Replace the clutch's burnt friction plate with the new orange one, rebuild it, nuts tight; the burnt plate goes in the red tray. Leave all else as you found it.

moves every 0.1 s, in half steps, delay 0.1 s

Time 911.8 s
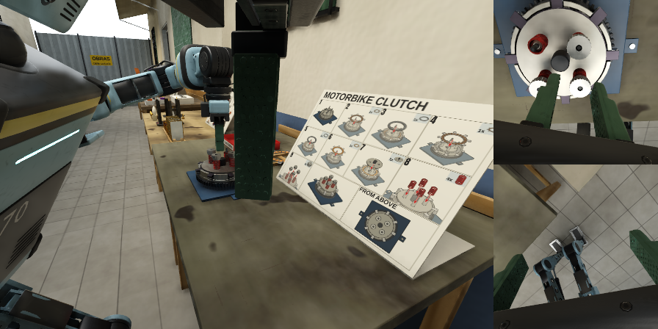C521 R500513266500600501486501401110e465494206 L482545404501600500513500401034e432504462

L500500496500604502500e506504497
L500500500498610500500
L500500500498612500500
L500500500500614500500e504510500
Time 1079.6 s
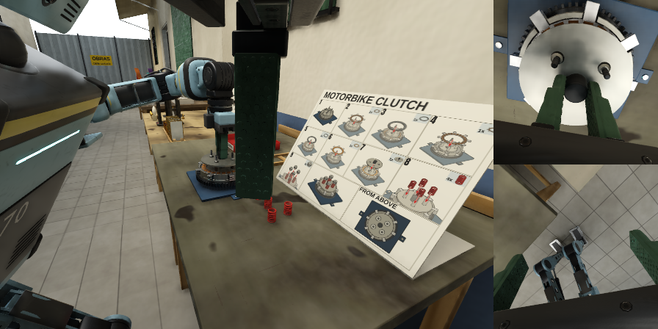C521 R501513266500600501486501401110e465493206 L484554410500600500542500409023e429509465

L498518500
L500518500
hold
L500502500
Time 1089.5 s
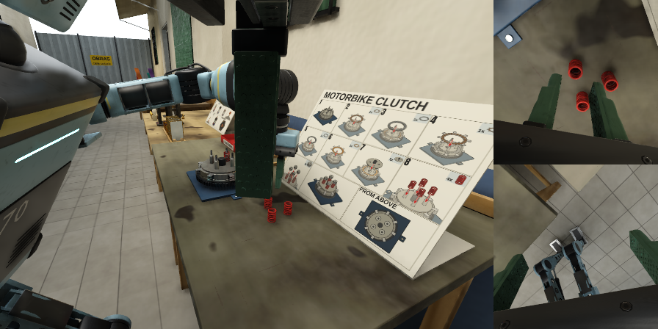C521 R501513266500600501486501401110e465493206 L515558373500600500594500466031e463506430

hold
L500514500
L498532500
L498544500
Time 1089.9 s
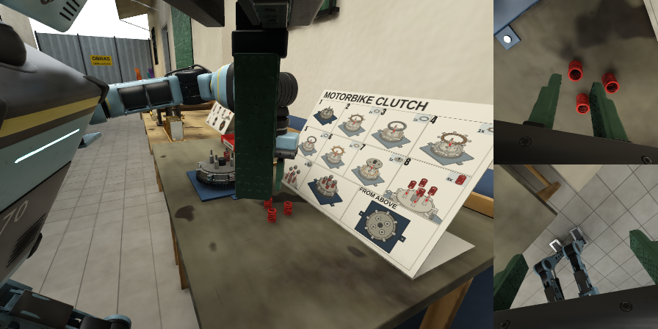C521 R500513266500600501486501401110e465493206 L515560373500600500594500466031e463507430

L500544500
L500534500
L500522500
L500512500
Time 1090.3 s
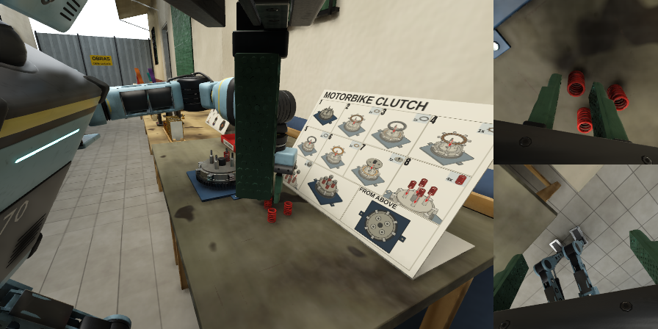C521 R501513266500600501486501401110e465493206 L515568373500600500594500466031e463511431

L500506500
hold
L500500500500500500476
L500500500
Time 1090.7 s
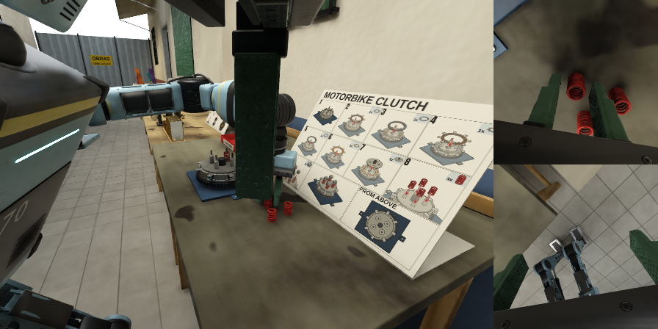C521 R501513266500600501486501401110e465493206 L515570373500600500594500466031e463512431

hold
hold
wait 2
L500480500
L500456500
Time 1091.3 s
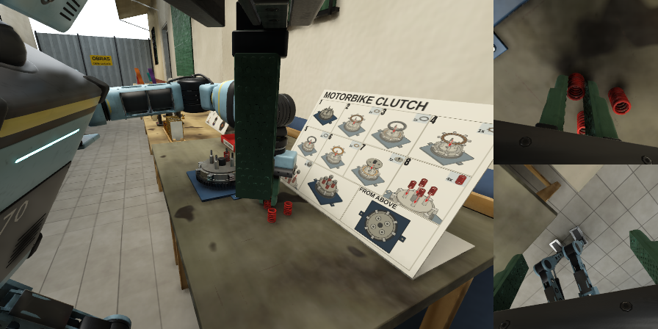C521 R501513266500600501486501401110e465493206 L515570373500600500594500466018e463512431

L502430500e498460496
Re500502500 L500416502e495450494
L492406505
L481408514
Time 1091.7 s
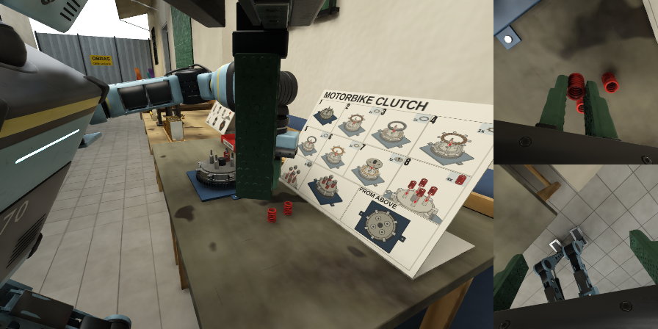C521 R501513266500600501486501401110e465493206 L515556373500600500594500466018e462505430

L459432536
L437462557
L426484566
L422494568e439498576
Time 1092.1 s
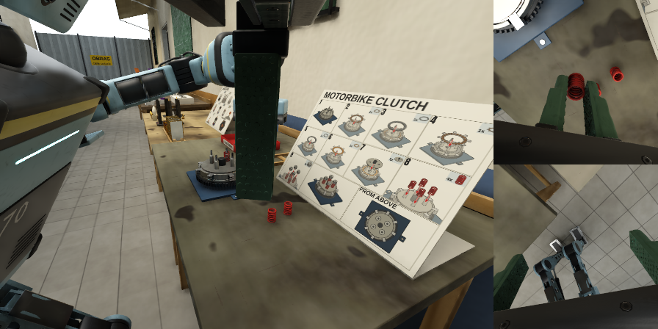C521 R501513266500600501486501401110e465493206 L507542380501600500594499465018e456499438

L422500568e435502573
L424502568e431506569
L428504563e432508561
L437506555
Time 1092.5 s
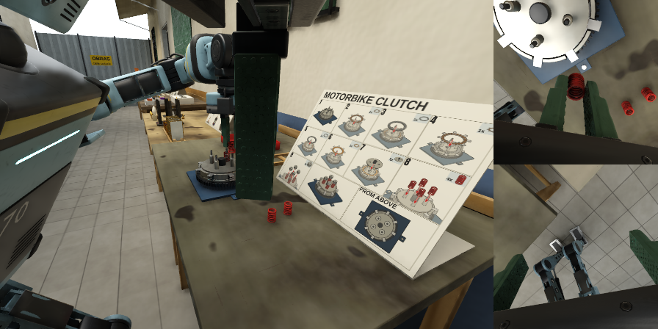C521 R501513266500600501486501401110e465493206 L490541394501600500594499466018e442499454

L459514536
L481524516
L496520504
hold
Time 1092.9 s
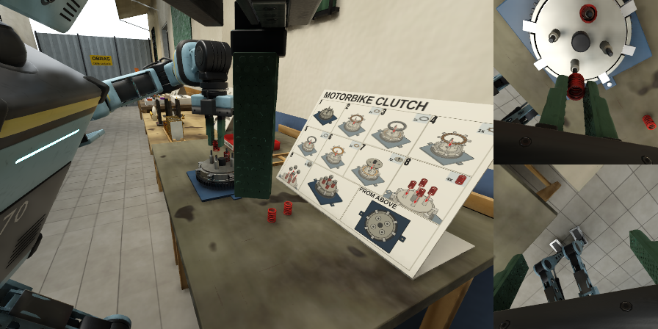C521 R500513266500600501486501401110e465493206 L481543402500600500594500466018e432502462

hold
hold
L498514498
L498528498
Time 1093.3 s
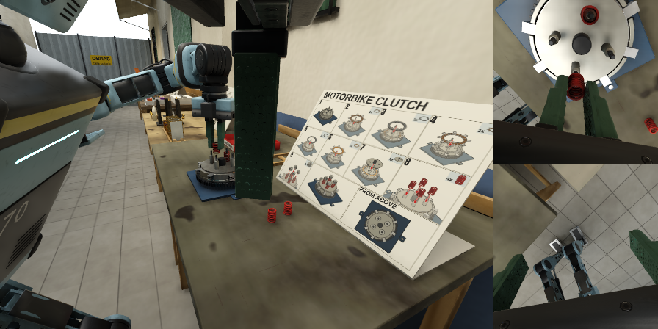C521 R501513266500600501486501401110e465493206 L481545402500600500594500466018e432502462

L498542500
L500548500
L500540500
L500528500
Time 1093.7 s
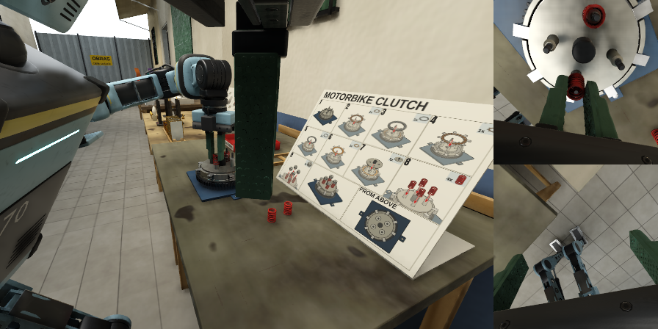C521 R501513266500600501486501401110e465493206 L481554402500600500594500466018e432506463

L500512500
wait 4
L500502498
hold
hold
L500502498500500500513
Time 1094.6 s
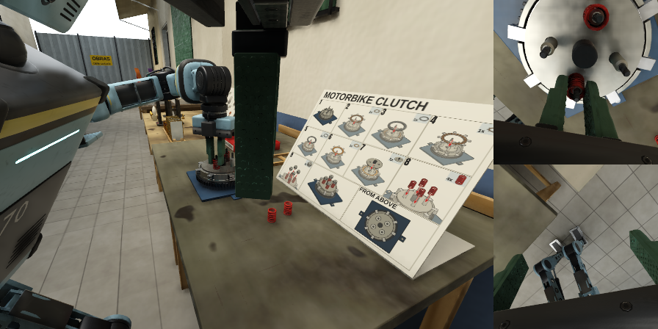C521 R501513266500600501486501401110e465493206 L481556402500600500594500466018e432508463

hold
L502502500
hold
L500496500
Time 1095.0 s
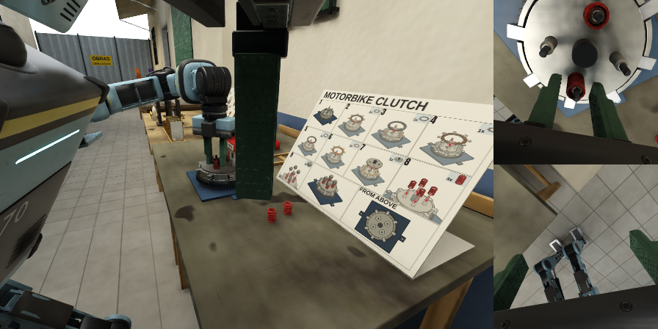C521 R501513266500600501486501401110e465493206 L481556402500600500594500466031e432508463

L500480500500504500500
L502460498500510500500
L517450486500522500500e517474484
L533452473500532500500e535468468
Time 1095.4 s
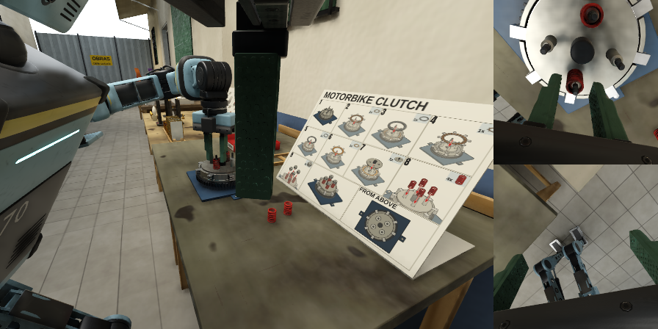C521 R501513266500600501486501401110e465493206 L481552402500600500593500463031e433506462

L554472458500536500500
L567490447500538500500
L573500442500538500500
L573500442500536500500
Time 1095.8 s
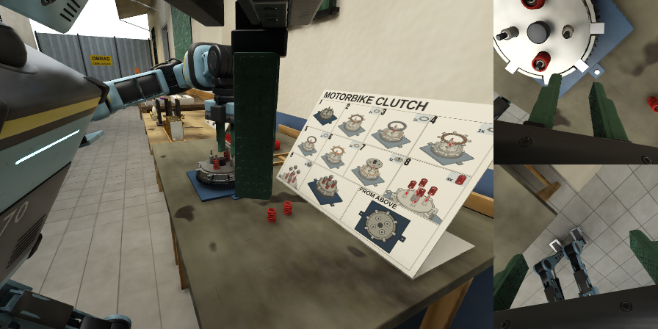C521 R501513266501600501486501401110e465493206 L491546394500600500580500440031e443502454

L573500442500536500500
L573502442500538498500
L573502442500536498500
L573502442500536498500e544494421
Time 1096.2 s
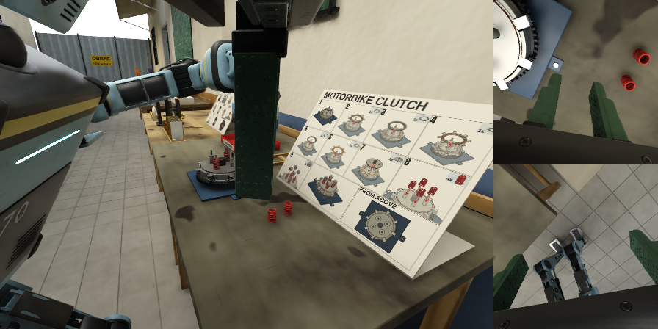C521 R501513266501600500486501401110e465493206 L507546381499600500560500420031e456503439

L573510442500538498500
L567524449500538498500
L549544463500536498500
L528554479500536498500
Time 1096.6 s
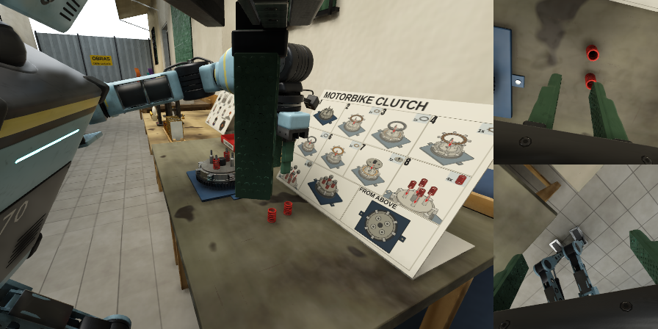C521 R501513266500600501486501401110e465493206 L522548369499600500536500407031e466503421

L511550493500536498500
L504534498500534498500
L502518500500522500500
hold
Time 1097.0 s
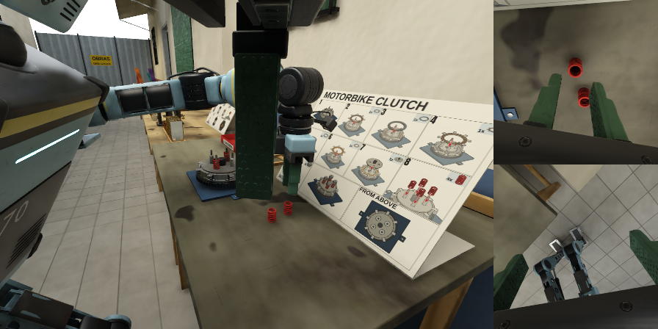C521 R501513266500600501486501401110e465493206 L526558366500600500510500401031e468509418

hold
hold
L498516502
L498532504
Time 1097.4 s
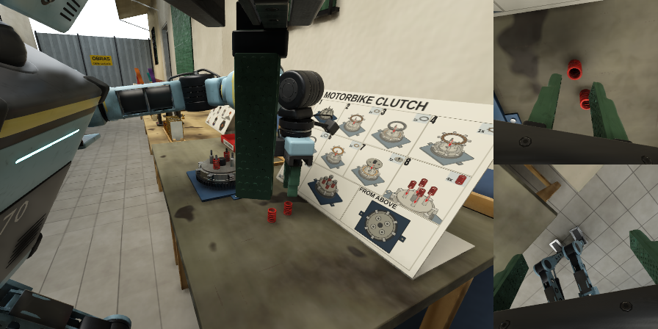C521 R501513266500600501486501401110e465493206 L526559366500600500507500400031e468510418

L500544504
L502542502e500512502
L500534500e500512502
L500520498e500512502
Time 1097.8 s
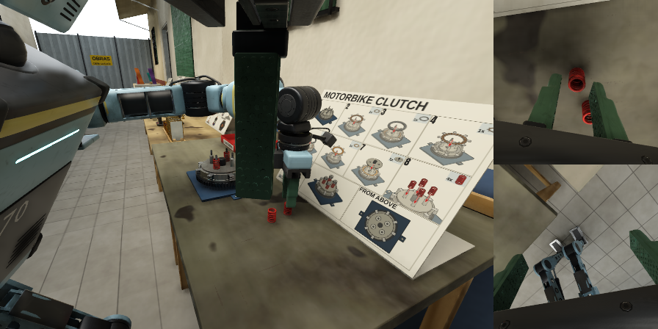C521 R501513266500600501486501401110e465493206 L526567367500600500507500400031e468514419

L498514500e500508502
L500506500
hold
hold
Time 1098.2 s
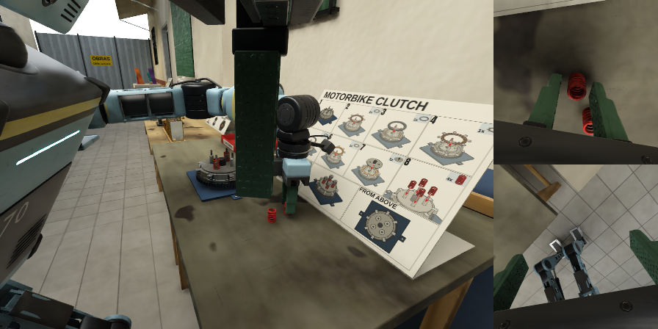C521 R501513266501600501486501401110e465493206 L526570367500600500507500400031e468515419

hold
L500498500500500500476
hold
hold
hold
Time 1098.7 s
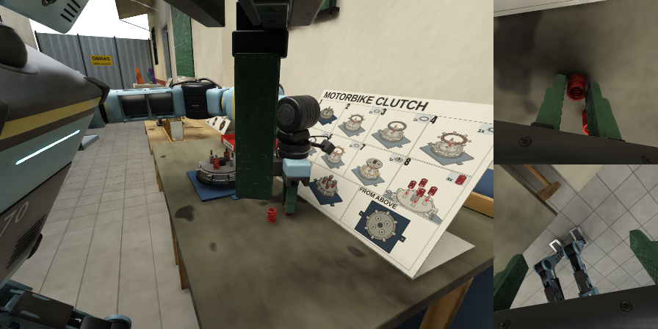C521 R501513266500600501486501401110e465493206 L526570367500600500507500400018e468515419

hold
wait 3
L500482500500506500500
L500458500500510500500
L500434500500512500500
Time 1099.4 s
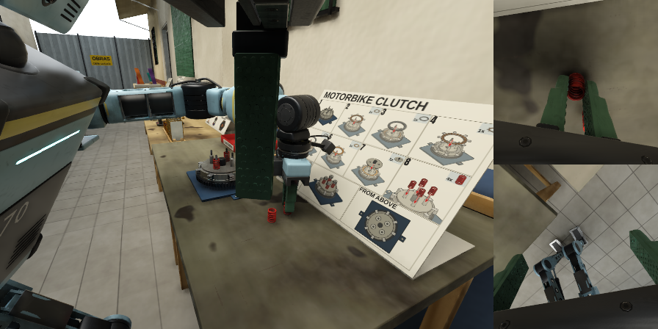C521 R501513266500600501486501401110e465493206 L526569367500600500505500400017e468515419

L500418500500512500500
Re500500500 L496408504500512500500e494450497
L487408515500512500500e489450509
L470428537500512500500e478464540
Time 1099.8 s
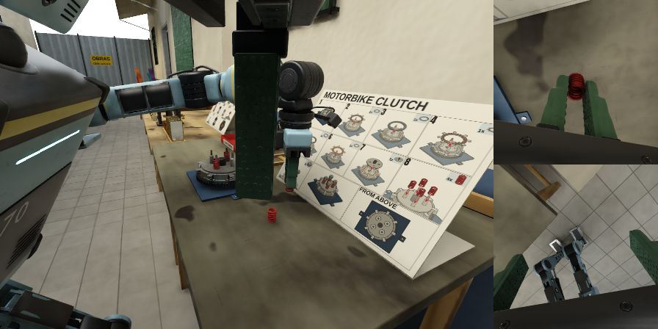C521 R501513266500600501486501401110e465493206 L526552367500600500496500400017e468506418

L452456559500512500500e471482567
L441480572500512502500e458492585
L437492577500514502500
L435500577500514502500
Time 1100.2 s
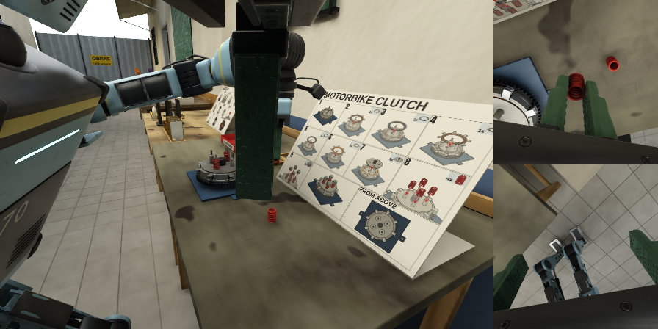C521 R501513266500600501486501401110e465493206 L516541378501600500487500401017e461501431

L435502577500512502500
L436502579500512502500
L437502577500512502500
L441502570500512502500e436508563
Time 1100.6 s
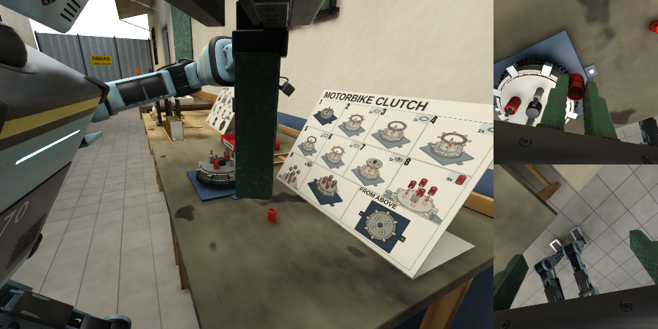C521 R501513266500600501486501401110e465493206 L503541395501600500477500403017e449503448

L450504559500512502500e443504550
L468514537500512500500
L486524518500512500500
L496520504
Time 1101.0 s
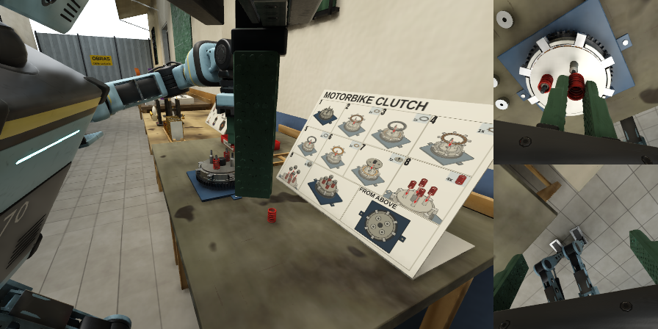C521 R500513266501600501486501401110e465493206 L492542407501600500469500405017e437505459

hold
hold
L500500500
L500502500
L500514500
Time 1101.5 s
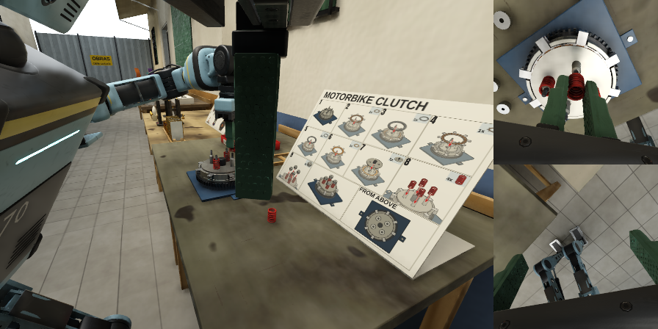C521 R501513266500600501486501401110e465493206 L492545408500600500466500406017e436506460

L500528500
L500540500
L498546500
L498540500
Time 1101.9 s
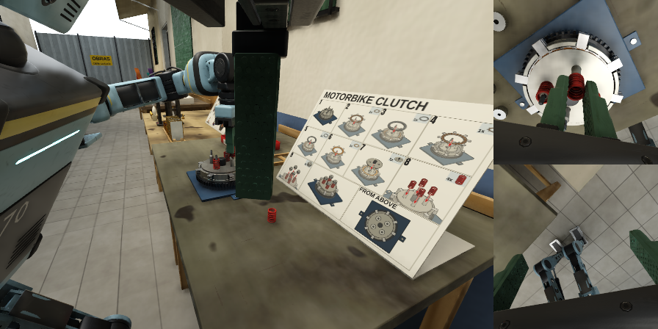C521 R501513266500600501486501401110e465493206 L492550408500600500466500406017e436509460

L500528500
L500514500
hold
hold
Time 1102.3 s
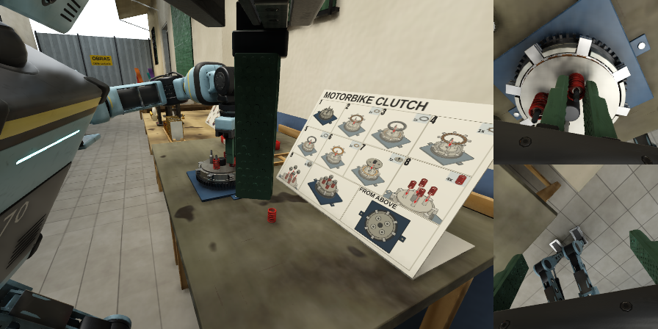C521 R501513266500600501486501401110e465493206 L491556408500600500466500406017e436512461

L500502500500500500514
hold
hold
hold
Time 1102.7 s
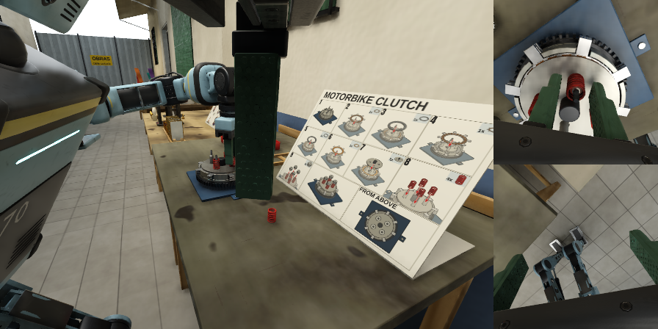C521 R501513266500600501486501401110e465493206 L491557408500600500466500406031e436512461

L500488500
L500470500
L507454487
L517448468e529470473
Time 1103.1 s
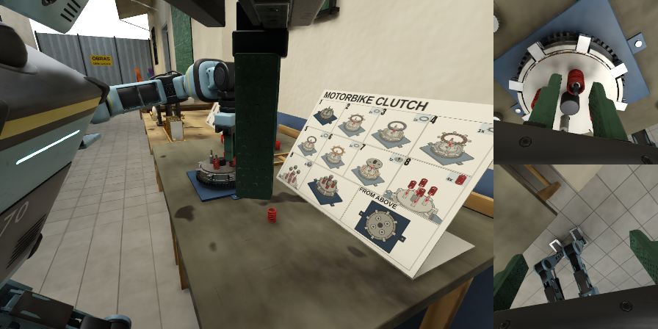C521 R501513266500600501486501401110e465493206 L491552407500600500466500406031e436511461

L529460445e548472457
L539480424e557478446
L543498411
L545502411
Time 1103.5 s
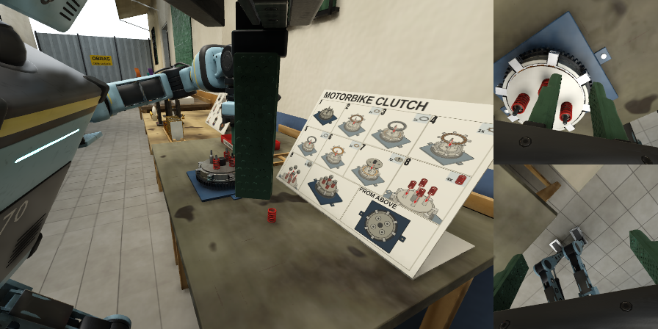C521 R501513266500600500486501401110e465493206 L498546394500600500466500406031e445505452

L545498411
L545500409
L545504409e548490417
L545510411
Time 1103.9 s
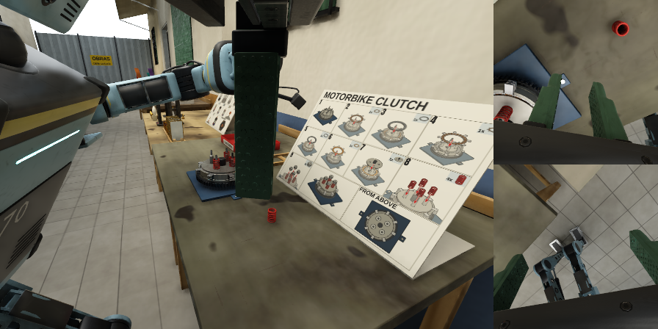C521 R501513266501600500486501401110e465493206 L508546375500600500466500406031e459505436

L539524424
L527548447
L515558470
L507550489
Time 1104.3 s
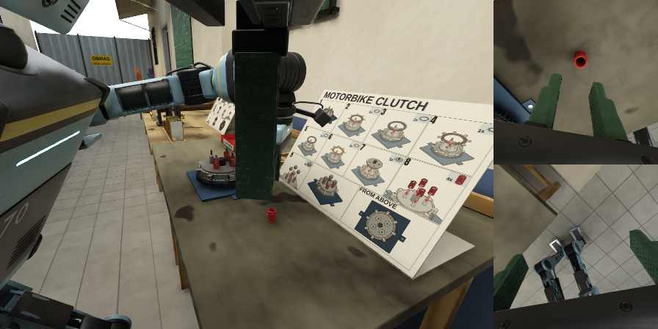C521 R501513266501600501486501401110e465494206 L515553360499600500466500406031e467506421

L502530498
hold
L500502500
hold
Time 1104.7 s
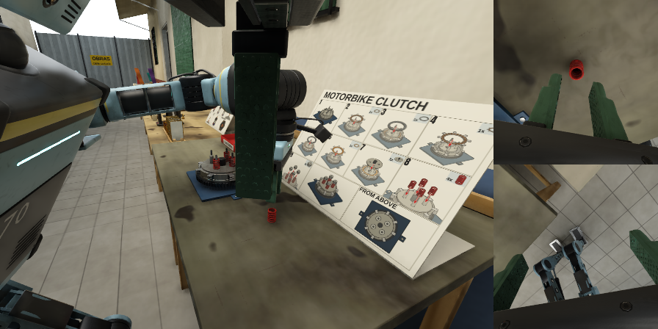C521 R501513266500600501486501401110e465494206 L516558359500600500466500406031e468510420

hold
L500516500
L500534498
L500544498e500516502
L500542500
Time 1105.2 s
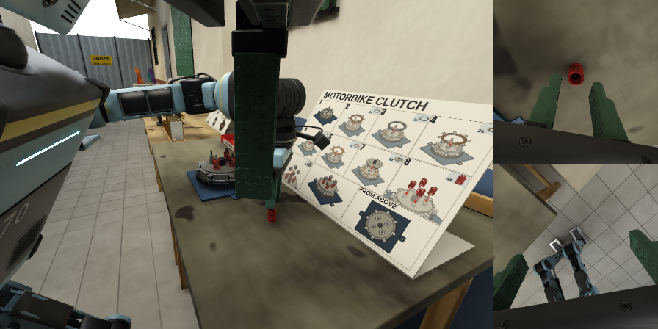C521 R501513266500600501486501401110e465494206 L516563359500600500466500406031e468512420

L498534500
L498526500
L500512500
hold
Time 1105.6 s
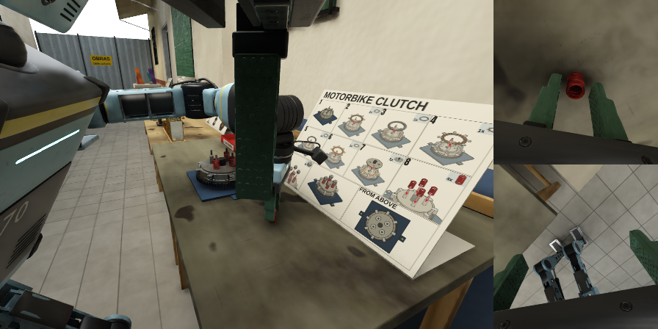C521 R501513266500600501486501401110e465493206 L516570359500600500466500406031e468515420

hold
L502500500500500500476
hold
L500500500
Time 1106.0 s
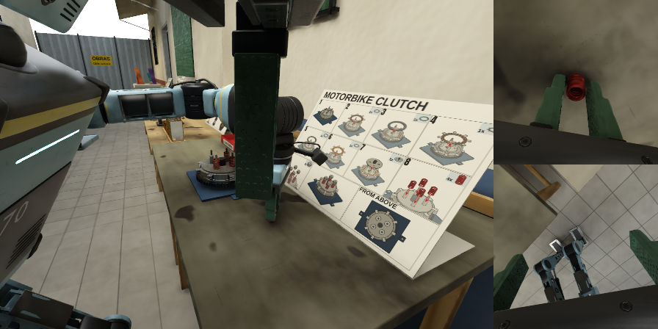C521 R501513266500600501486501401110e465493206 L516570359500600500466500406019e468516420

hold
hold
hold
L500480500
L500456500
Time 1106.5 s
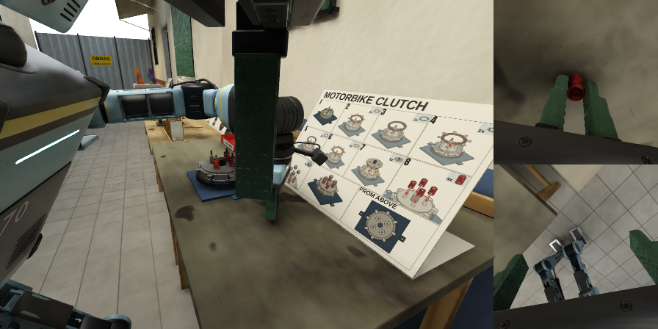C521 R501513266500600501486501401110e465493206 L516570359500600500466500406018e468516420

L500430500
L498416500e497452494
L495406507e492448501
L486408520e487450511
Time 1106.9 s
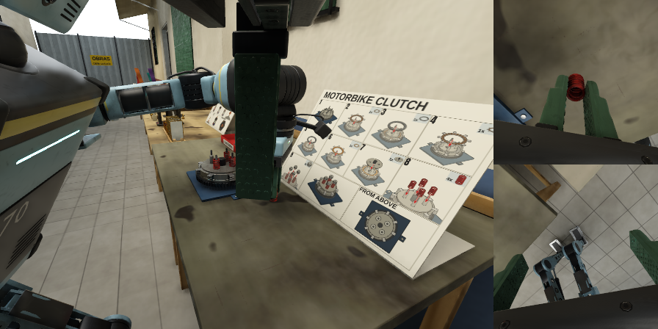C521 R501513266500600501486501401110e465493206 L516554359500600500466500406018e467509420

L468430543
L450462567
L444482580
L440496582
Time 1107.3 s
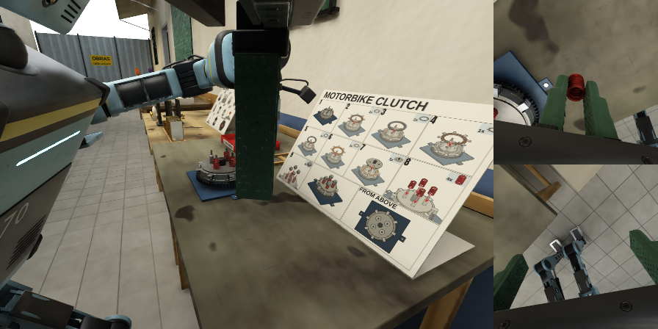C521 R501513266501600501486501401110e465494206 L508541370501600500466500406018e462501428

L438502583e446508584
L438500583e440504580
L438500583e433504577
L438502583
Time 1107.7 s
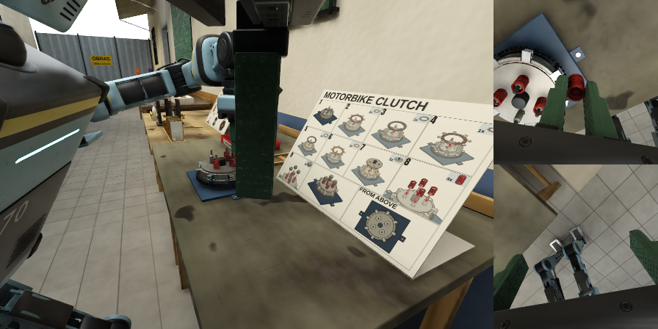C521 R501513266500600501486501401110e465493206 L495541388501600500466500406018e450503447

L440502584500500502500
L440500582
L443502576
L452504565
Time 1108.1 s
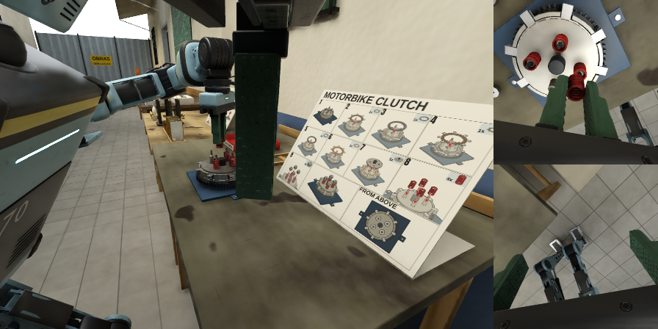C521 R501513266500600501486501401110e465493206 L481541406501600500466500406018e434505461

L470514541
L486524518
L496518504
hold
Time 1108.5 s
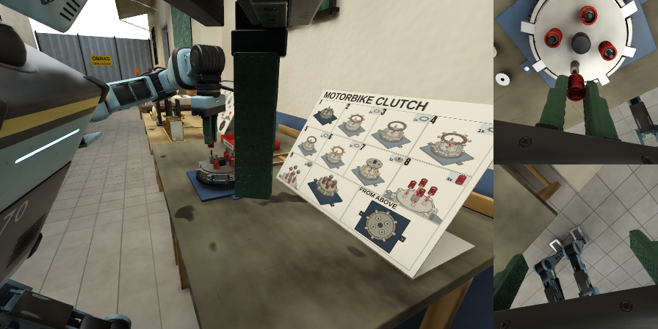C521 R501513266500600501486501401110e465493206 L476545413500600500466500406018e424509467

L500500500
hold
L500504500
L500514500
L500526502
L500540502e494510503
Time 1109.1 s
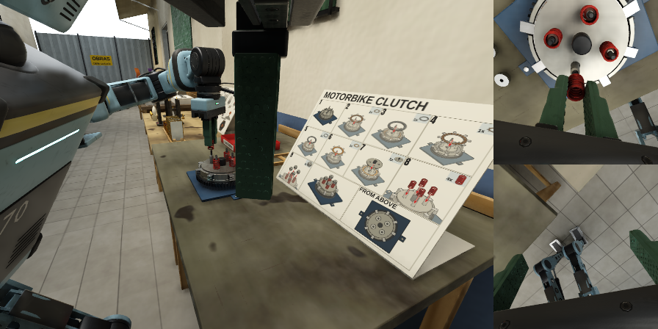C521 R501513266500600501486501401110e465493206 L476546413500600500466500406018e423510468

L500548500e493512507
L500540500
L500526500
L500514500
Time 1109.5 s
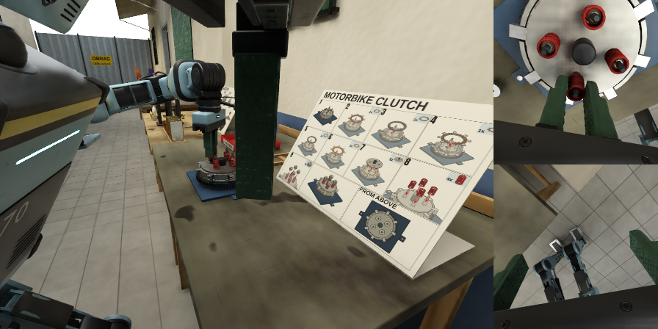C521 R501513266500600501486501401110e465493206 L476555413500600500466500406018e422512468

hold
hold
L500502500498500500513
hold
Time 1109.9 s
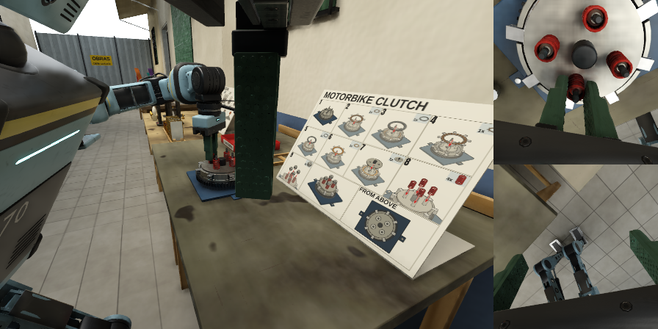C521 R501513266500600501486501401110e465493206 L476556413500600500466500406018e422513468

L500502500500500500500
hold
L500488500
L500470500500496500500
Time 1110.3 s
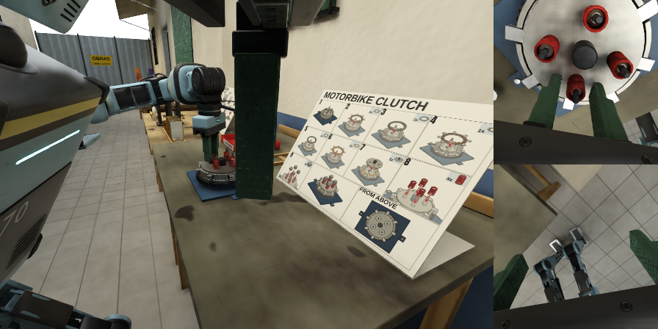C521 R501513266500600501486501401110e465493206 L476556413500600500466500406031e422513469

L511456507500488500504
L530448517500476500500
L551458531500470500500
L572480541500470500500
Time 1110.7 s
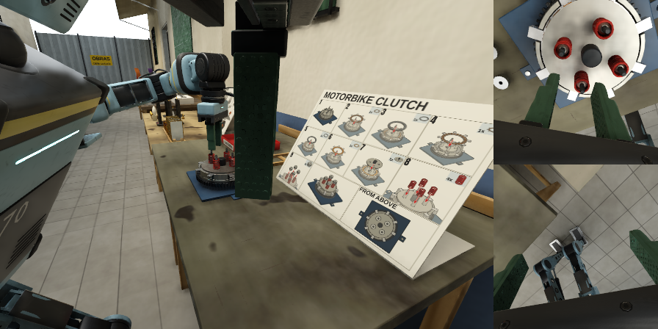C521 R500513266500600501486501401110e465493206 L480547416500600500478500403035e424510468

L583498548500470500500e534492480
L588502552502468500500e536490478
L586510552502468500500
L579526546500470500500
